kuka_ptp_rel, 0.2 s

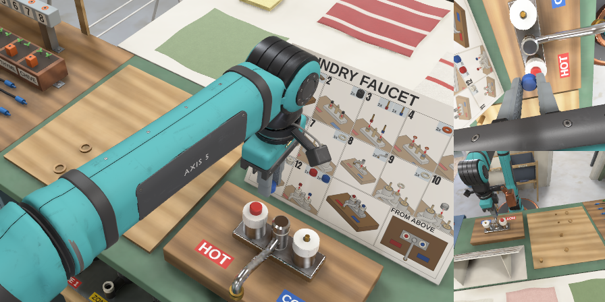R joints 14 -9 101 1 88 -97, 548 -120 194, 0 1 -100, -99 13 0, 21. Camera 4 -327 873, 61 32 -72, 47 -88 0

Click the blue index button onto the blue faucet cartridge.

PTP_REL {A1 4.56, A2 0.41, A3 0.01, A4 0.00, A5 -0.42, A6 -4.56}
GRIP(9.7)
